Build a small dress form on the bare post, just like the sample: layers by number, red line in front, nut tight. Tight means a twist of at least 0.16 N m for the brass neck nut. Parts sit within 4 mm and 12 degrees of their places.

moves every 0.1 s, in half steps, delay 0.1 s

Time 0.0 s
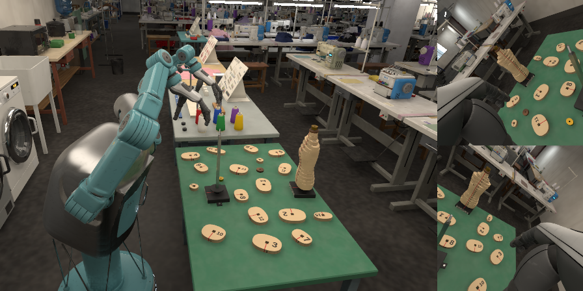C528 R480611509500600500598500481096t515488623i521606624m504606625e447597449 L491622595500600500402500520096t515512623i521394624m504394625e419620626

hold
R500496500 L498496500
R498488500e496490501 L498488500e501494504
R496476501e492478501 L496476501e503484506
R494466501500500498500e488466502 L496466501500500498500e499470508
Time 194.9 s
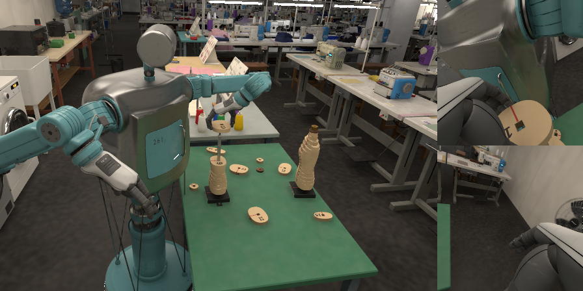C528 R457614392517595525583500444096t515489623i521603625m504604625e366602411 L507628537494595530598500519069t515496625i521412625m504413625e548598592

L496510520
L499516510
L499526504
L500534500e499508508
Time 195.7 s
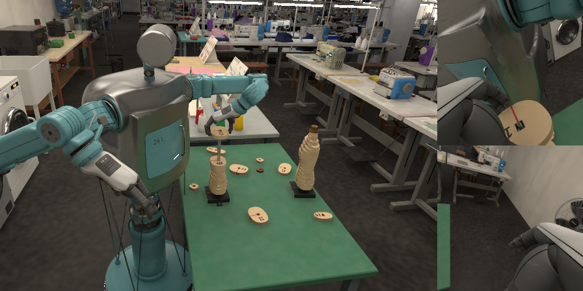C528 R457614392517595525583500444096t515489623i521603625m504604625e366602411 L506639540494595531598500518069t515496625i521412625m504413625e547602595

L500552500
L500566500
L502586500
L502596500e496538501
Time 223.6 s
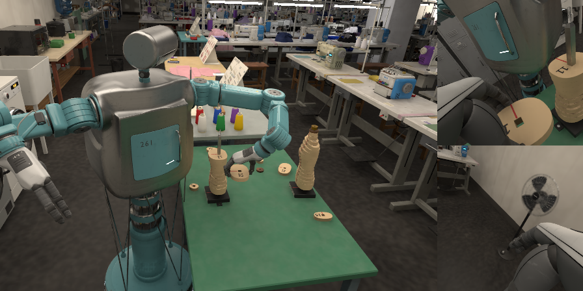C528 R414614389524595519563500422096t515489623i521603625m504604625e333602433 L524656501498595530600499507067t515492625i521410626m504410625e559606553

L441416490502512502500e497468461
L443418491500512502500e495466461
L447422491500512500500
L455432492500510500500
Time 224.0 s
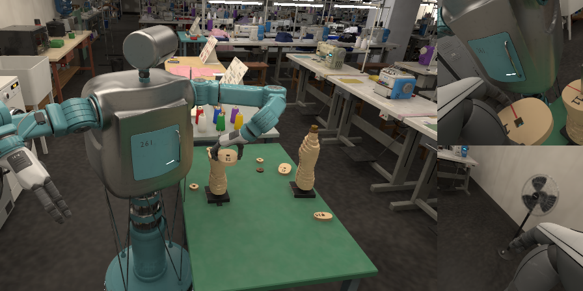C528 R414614389524595519563500422096t515489623i521603625m504604625e333602433 L512639499501595531600500498067t515492625i521410626m504410625e558599545

L465444494500508502500
L474456497500506502500
L482470498502504500500
hold
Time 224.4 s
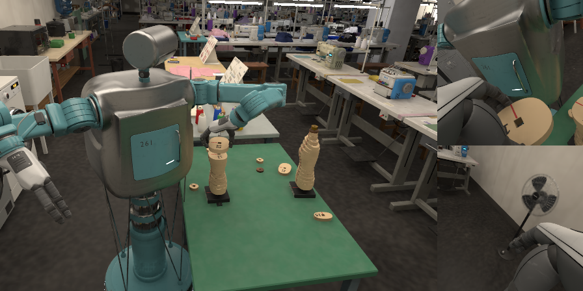C528 R414614389524595519563500422096t515489623i521603625m504604625e333602433 L505628498503595530600500492067t515492625i521410626m504410625e557595540

hold
hold
hold
hold
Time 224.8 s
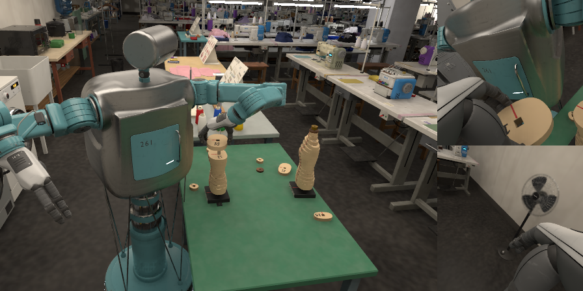C528 R414614389524595519563500422096t515489623i521603625m504604625e333602433 L504627498503595531600500491067t515492625i521410626m504410625e557595540

Lt503471496 B500500505
B500500517
B500500535
B500500550
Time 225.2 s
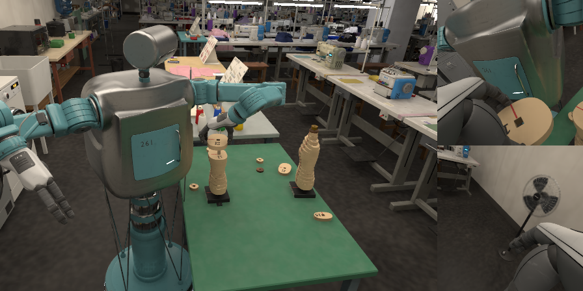C528 R419614389523595520566500425096t515489623i521603625m504604625e338602428 L505627500502595531600500495067t516492625i521410626m504410625e557595546

B500500560
B500500562
B500500558
B500500548
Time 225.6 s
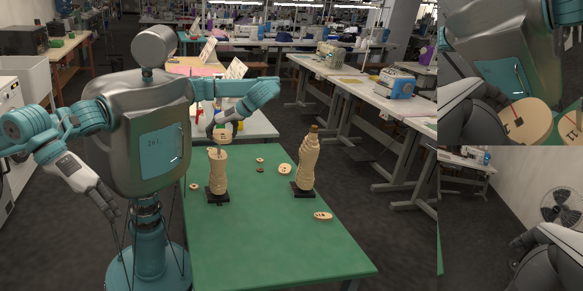C528 R445614390519595524578500437096t515489623i521603625m504604625e359602414 L510627515496595531599500513067t516492625i521410626m504410625e552595570

B500500533
B500500514
hold
hold
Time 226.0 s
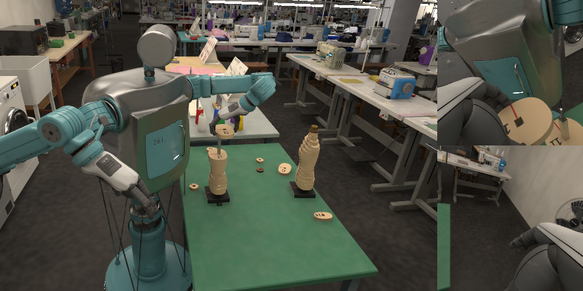C528 R457614392517595525583500444096t515489623i521603625m504604625e366602410 L511627522494595530598500521067t516492625i521410626m504410625e550595577

hold
hold
L494500530
L489502557500502500500t501471496
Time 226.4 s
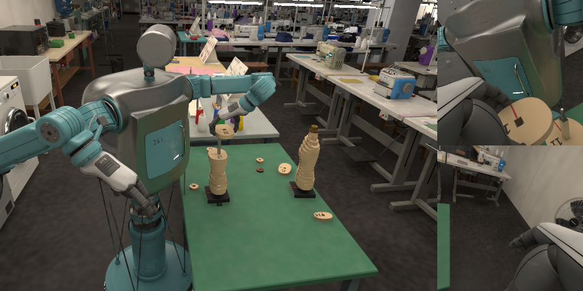C528 R456614392517595525583500444096t515489623i521603625m504604625e366602410 L511627522494595531598500521067t516492625i521410626m504410625e550595579

L487502573500504500500
L487502569
L489504553
L492506535
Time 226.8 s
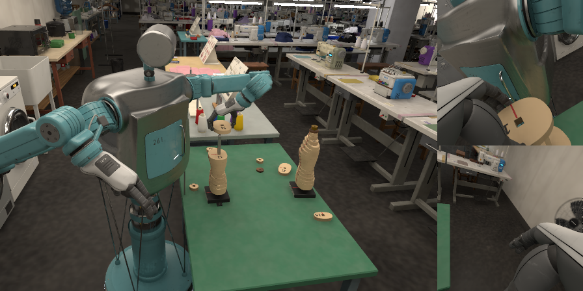C528 R456614392517595525583500444096t515489623i521603625m504604625e366602410 L508628536495595530598499519067t516492625i521410626m504410625e548596592

L496510520
L499516510
L499526504
L500534502
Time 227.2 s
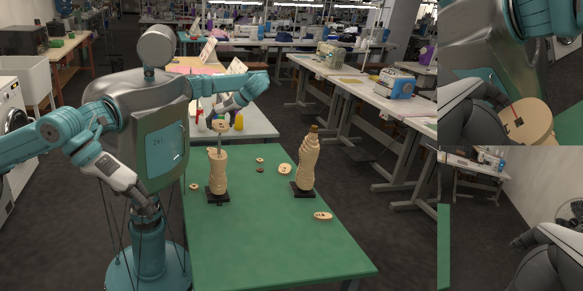C528 R456614392517595525583500444096t515489623i521603625m504604625e366602410 L507630540495595531598500519067t516492625i521410626m504410625e547598595

L500536500e499510504
L500538500500502500500e499510504
L500538500
L500540500t500471496m501509499
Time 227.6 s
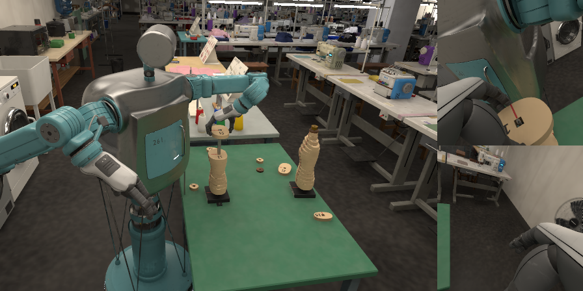C528 R456614392517595525583500444096t515489623i521603625m504604625e366602410 L507638540495595531598500518067t516492625i521410626m504410625e547601596

L502552500
L502562500
L502568500
L500564500
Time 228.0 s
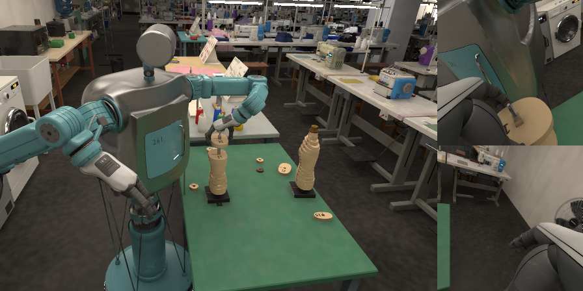C528 R456614392517595525583500444096t515489623i521603625m504604625e366602410 L507649540494595531598500518067t515492625i521409626m505410625e546607596

L500548500
L500532500e500506502
L502520500
L502514500
